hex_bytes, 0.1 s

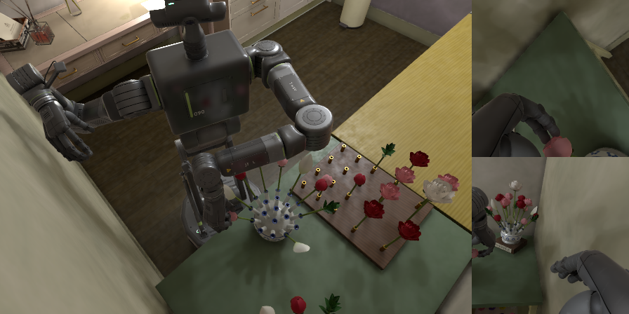R -443 673 513, 51 86 -8, 27 -25 -93, 96, tips 15 -12 123, 21 106 124, 4 106 125, -13 107 122, -28 104 102. L -50 864 360, 55 82 18, 45 -47 76, 24, tips 16 -27 124, 23 -66 125, 6 -67 124, -10 -43 56, -22 -42 51. Base. Camera 1092, -3 83 55, 100 3 0

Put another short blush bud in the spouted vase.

8028048018008008000008008008008008008008008008008008008008008008008007FB81B800800800E7A800800800800800800800800800800800800800800800800800800
